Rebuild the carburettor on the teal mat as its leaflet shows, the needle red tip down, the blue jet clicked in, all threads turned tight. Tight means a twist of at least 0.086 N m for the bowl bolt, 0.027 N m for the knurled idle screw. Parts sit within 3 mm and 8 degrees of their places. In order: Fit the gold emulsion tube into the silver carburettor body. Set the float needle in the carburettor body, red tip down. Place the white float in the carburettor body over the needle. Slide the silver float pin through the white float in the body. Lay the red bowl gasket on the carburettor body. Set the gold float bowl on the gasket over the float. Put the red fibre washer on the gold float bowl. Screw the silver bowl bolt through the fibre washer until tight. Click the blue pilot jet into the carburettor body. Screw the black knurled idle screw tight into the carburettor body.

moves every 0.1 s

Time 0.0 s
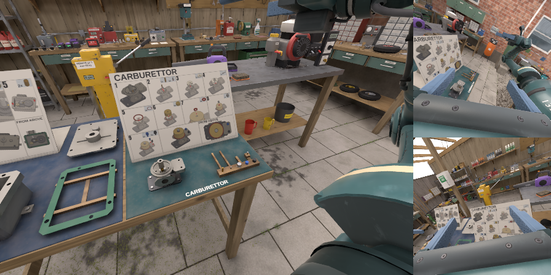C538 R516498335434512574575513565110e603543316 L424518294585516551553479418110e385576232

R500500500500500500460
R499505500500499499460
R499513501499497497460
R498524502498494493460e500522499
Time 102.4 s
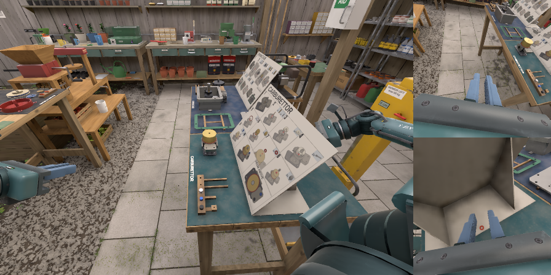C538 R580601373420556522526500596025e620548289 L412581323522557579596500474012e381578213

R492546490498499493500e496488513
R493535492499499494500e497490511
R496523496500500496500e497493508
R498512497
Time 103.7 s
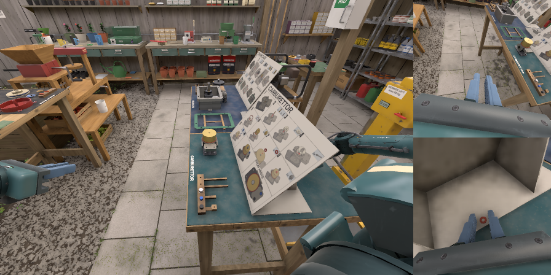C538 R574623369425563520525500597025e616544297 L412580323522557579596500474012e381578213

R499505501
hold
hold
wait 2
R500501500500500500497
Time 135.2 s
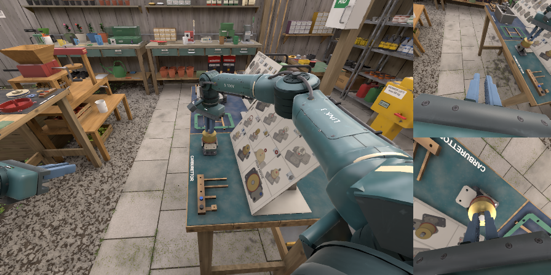C538 R501604395500600500420500559012e549538338 L412580323522557579596500474012e381578213

R500500500500557500500
R500500500500558500500e499495499
R500500500500558500500
R500500500500558500500
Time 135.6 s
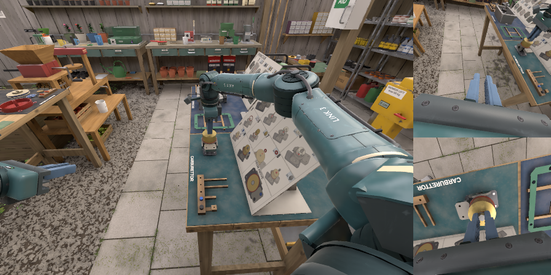C538 R501605395500600499499501600012e549537338 L412581323522557579596500474012e381578213

R500499500500558500500
R500499500501558500500
R500499500501558500500
R500499501500557501500
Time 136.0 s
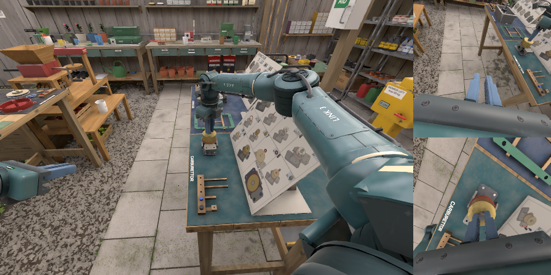C538 R501605395501600499573500568012e549536338 L412581323522557579596500474012e381578213

R500499501500557501500
R500499501501558500500e498495500
R500499501501558500500
R500499501501558500500
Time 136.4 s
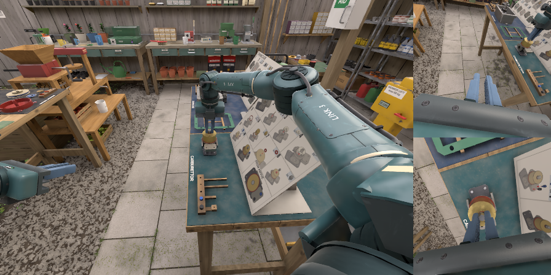C538 R501604395500600499600500493012e548535338 L412580323522557579596500474012e381578213

R500499501500558500500
R500499501500557500500
R500499501501558500500
R500499501501557500500e497493500
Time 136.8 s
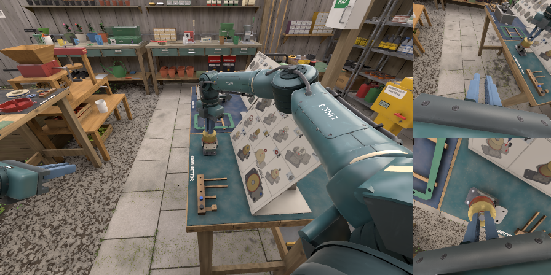C538 R501605395500600499562499421012e548534338 L412580323522557579596500474012e381578213

R501499501500557500500
R501499501500558500500
R501499501500558500500
R500499500500555500500
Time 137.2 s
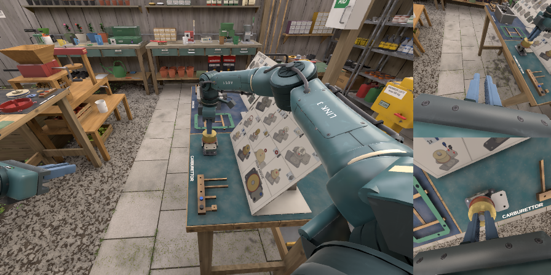C538 R501605395500600499484499401012e547532338 L412580323522557579596500474012e381578213

R500499500500543500500
R500499500500527500500
R500499500501513500500
hold
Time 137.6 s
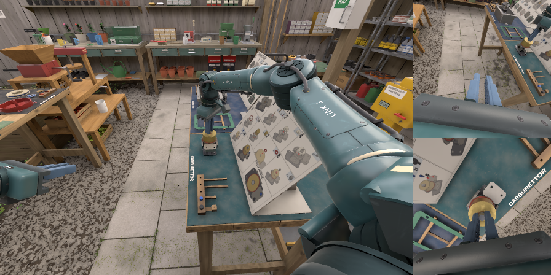C538 R501605395500600499444499417012e546531337 L412580323522557579596500474012e381578213

R500499500500501500500
hold
hold
R500499500500500500510
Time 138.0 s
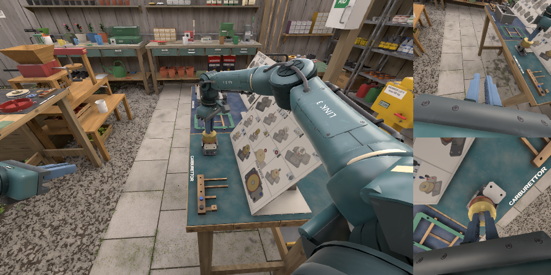C538 R501605395500600500442500418012e546531338 L412580323522557579596500474012e381578213

R500499500500500500509
hold
hold
R500500500500498500500
R500500500500492500500
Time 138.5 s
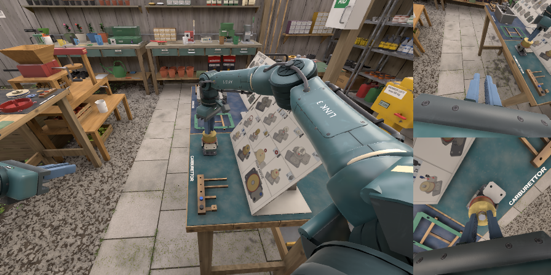C538 R501604395500600500443500418021e546531338 L412580323522557579596500474012e381578213

R501501500500483500500
R501501500500467500500
R500501500500454500500
R500500500500447499500
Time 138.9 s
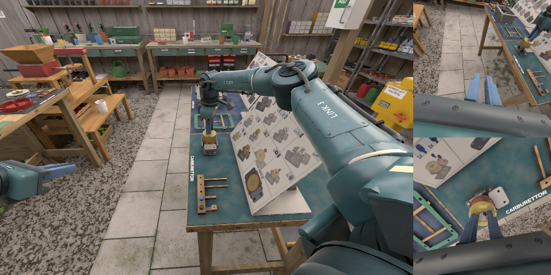C538 R501604395500600500483500401021e547532338 L412580323522557579596500474012e381578213

R500500500500446499500
R500500500500446500500
R500500500500446500500
R500500500500446500500
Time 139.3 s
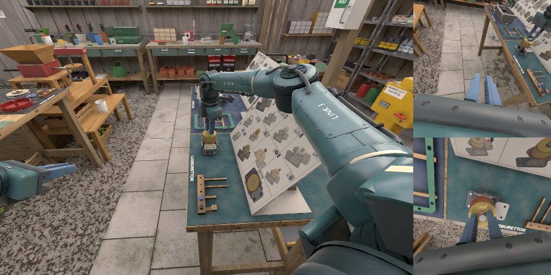C538 R501604395500600500557500418021e548534338 L412580323522557579596500474012e381578213

R500500499500445500500
R501501500500445499500e501500499
R500500500500446499500
R499500500500446500500
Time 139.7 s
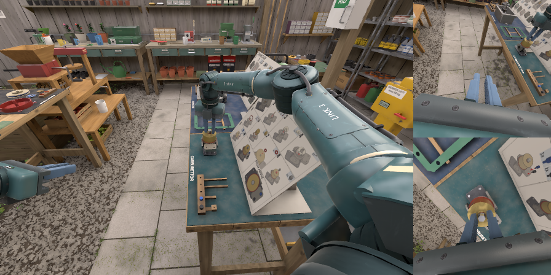C538 R501604395501600500598499482021e548534338 L412580323522557579596500474012e381578213

R499500500500445500500
R501500500500446500500
R500500500500446500500
R500500500500446500500
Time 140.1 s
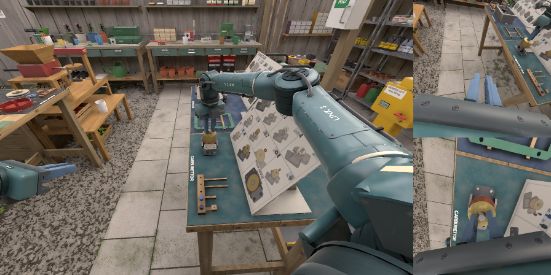C538 R501604395500600500582500557021e549536338 L412580323522557579596500474012e381578213

R500500500500446500500
R501500500500445499500
R500500500500445499500
R499500500500446500500e498499501
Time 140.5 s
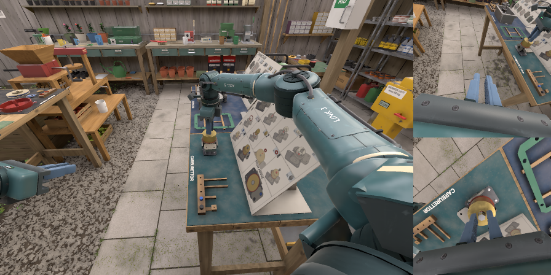C538 R501604395500600500519500598021e549537338 L412580323522557579596500474012e381578213

R500500500499448500500
R500500500500460500500
R500500500500474500500
R500500500500487500500
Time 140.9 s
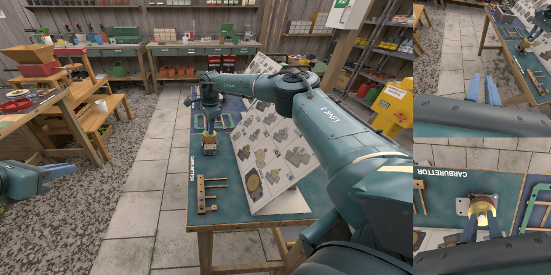C538 R501605395500600500461500592021e549537338 L412580323522557579596500474012e381578213

hold
hold
R500500500500500500479
hold
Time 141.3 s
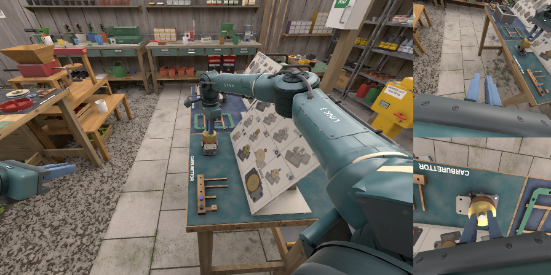C538 R501605395500600500457500590020e549537338 L412580323522557579596500474012e381578213

hold
hold
R500500500500502500500
R500500500500508500500
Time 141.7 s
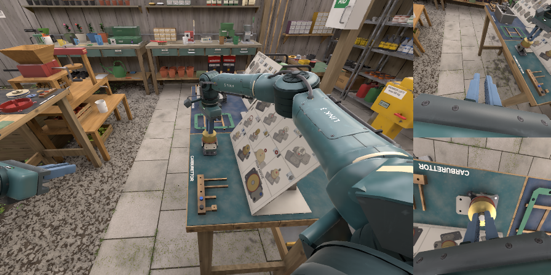C538 R501605395500600500457500590012e549537338 L412580323522557579596500474012e381578213

R500500500500517500500
R500500500500533500500
R500500500500546500500
R500500500500552500500
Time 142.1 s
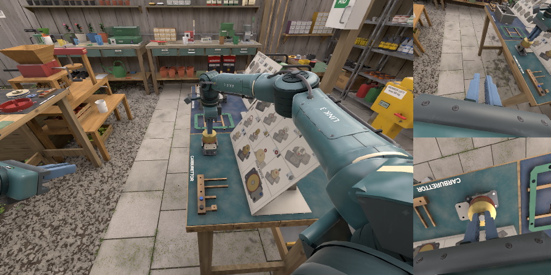C538 R501605395500600500491500600012e549537338 L412580323522557579596500474012e381578213

R500500500500554500500
R500500500500554500500
R500500500500555500500
R500500500501554500500e499495500
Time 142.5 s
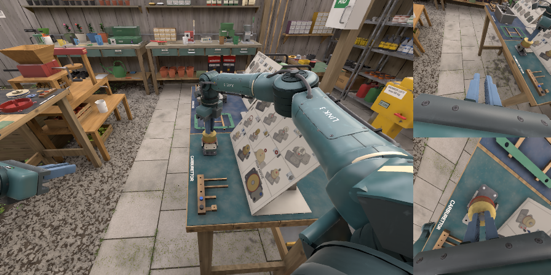C538 R501605395500600499570500571012e548537338 L412580323522557579596500474012e381578213

R500500500501554500500
R500500500500554500500
R500500501500555500500
R500500501500555500500
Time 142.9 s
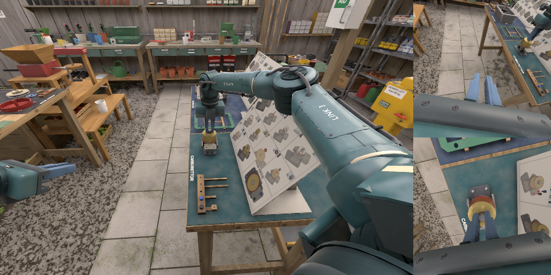C538 R501604395500600499599500511012e548535338 L412580323522557579596500474012e381578213

R500500501501554500500
R500499501501554500500
R500499501501555500500e499494499
R500499501500555500500
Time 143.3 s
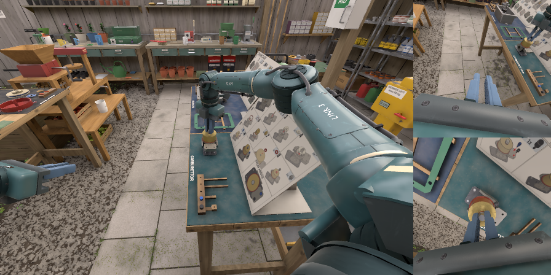C538 R501604395500600499578499438012e547534338 L412580323522557579596500474012e381578213

R500499501500554500500
R500499501501554500500
R500499501501554500500
R500499500501555501500
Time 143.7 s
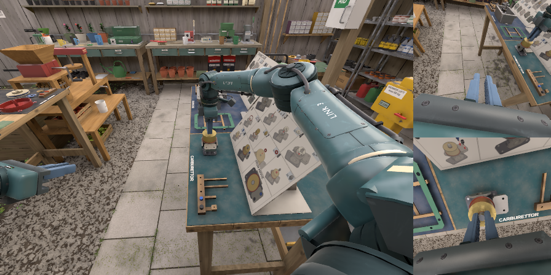C538 R501605395501600499503499400012e547533338 L412580323522557579596500474012e381578213

R500499500501552501500
R500499500500540500500
R500499500500526500500
R500499500500513500500
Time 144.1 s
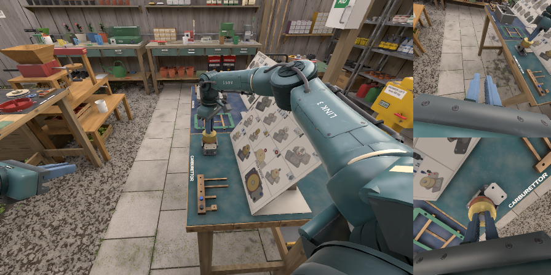C538 R501605395500600500447500415012e547532338 L412580323522557579596500474012e381578213

hold
hold
R500499500500500500510
R500499500500500500509
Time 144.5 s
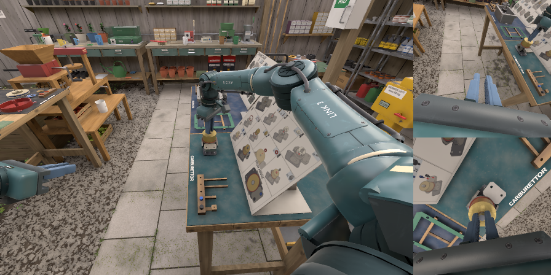C538 R501605395500600500443500418017e547532338 L412580323522557579596500474012e381578213

hold
hold
R500501500500498500500
R500501500500492500500
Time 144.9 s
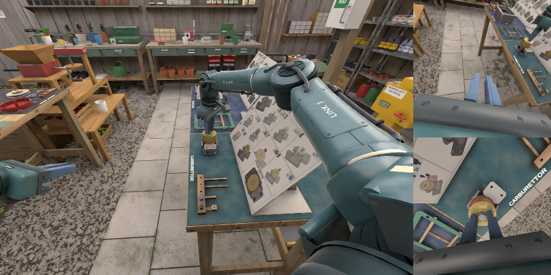C538 R501604395500600500445500416021e547532338 L412580323522557579596500474012e381578213

R500501500500483500500
R501500500500467500500e500498500
R501500500500454500500
R500500500500447500500
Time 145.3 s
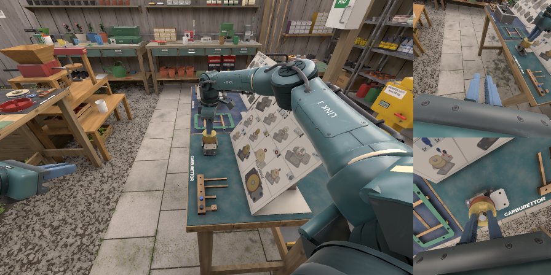C538 R501605395500600500493500400021e547532338 L412580323522557579596500474012e381578213

R500501500500446499500
R500500500500446499500
R500500500500446500500
R500500500500446500500
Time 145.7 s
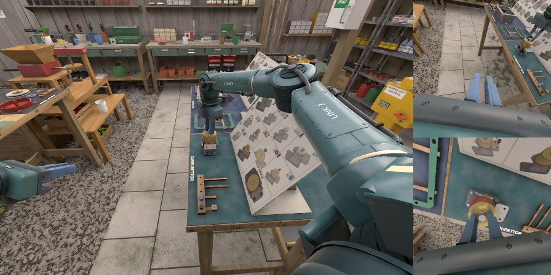C538 R501605395500600500565500424021e548533338 L412580323522557579596500474012e381578213

R500500500500445500500
R500500500500445500500
R500500500500445499500
R500500500500446499500
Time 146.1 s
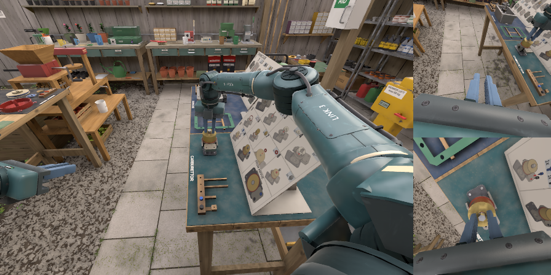C538 R501605395501600500600499493021e548535338 L412580323522557579596500474012e381578213

R500500500500446500500
R500500500500446500500
R500501500500445500500
R500501500500446500500e499500501
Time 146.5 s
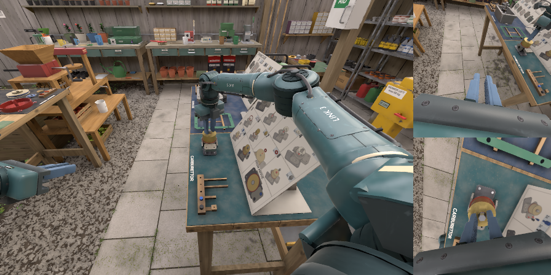C538 R501605395500600500576500565021e549536338 L412580323522557579596500474012e381578213

R500500500500446500500
R500499500500446500500
R500500500500446500500
R500501500500446499500
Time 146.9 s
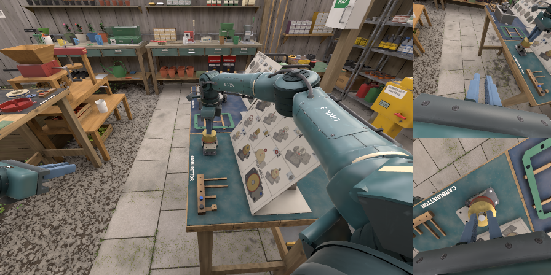C538 R501604395500600500518500598021e549536338 L412580323522557579596500474012e381578213

R500500500500448499500
R500500500499459500500
R500500500499473500500
R500500500500487500500
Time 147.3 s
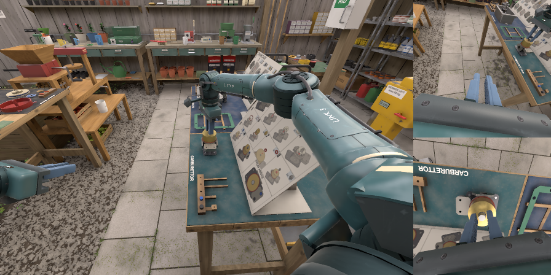C538 R501605395500600499460501592021e549538338 L412580323522557579596500474012e381578213

hold
hold
R500500500500500500494
hold
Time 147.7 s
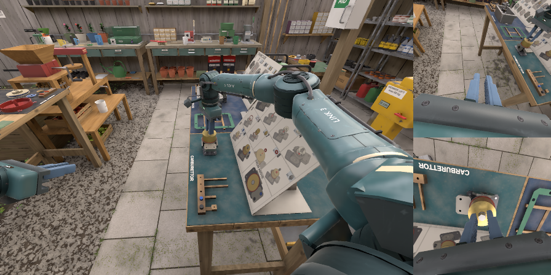C538 R501604395500600500456500590021e549538338 L412580323522557579596500474012e381578213

hold
R500500500500501500495
hold
R500500500500500500496
hold
R500500500500500500496
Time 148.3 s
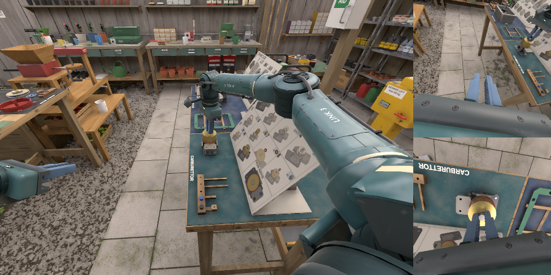C538 R501604395500600500457500590012e549538338 L412580323522557579596500474012e381578213

R500500500500501500500
R500500500500508500500
R500500500500517500500
R500500500500533500500
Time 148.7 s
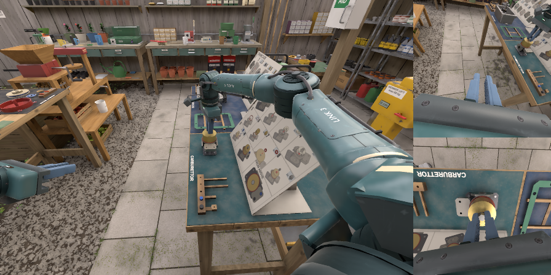C538 R501604395500600500473500596012e549537338 L412580323522557579596500474012e381578213

R500500500500547500500
R500500500500555500500e499495499
R500500500500556500500
R500500500500557500500
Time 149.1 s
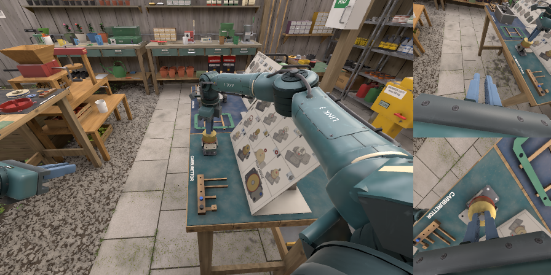C538 R501605395500600499548500588012e548536338 L412580323522557579596500474012e381578213

R500500500501557500500
R500500501501556500500
R500500501500556500500
R500500501500556500500
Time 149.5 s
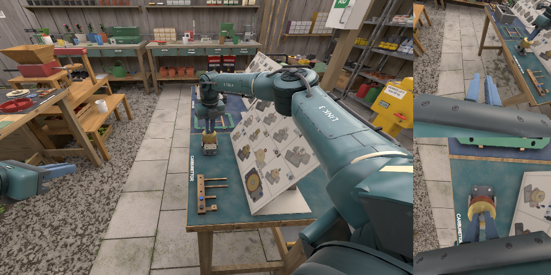C538 R501605395500600499597500526012e548536338 L412580323522557579596500474012e381578213

R500499501501556500500
R500499501501556500500e499493499
R500499501501557500500
R500499501500556500500
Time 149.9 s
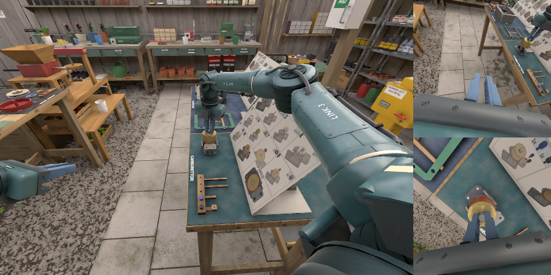C538 R501605395500600499590499456012e548534338 L412580323522557579596500474012e381578213

R500499501500556500500
R500499501501556500500
R501499501501557500500
R501499501501557500500
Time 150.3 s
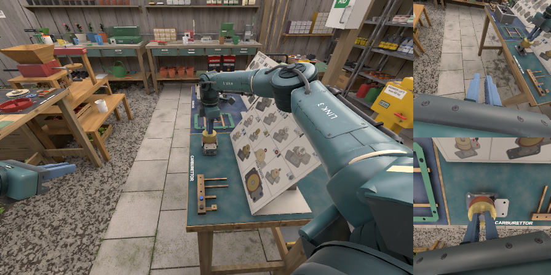C538 R501605395500600500521500402012e547533338 L412580323522557579596500474012e381578213

R501499501500554500500
R500499500500541500500
R500499500500529500500
R500499501501522500504
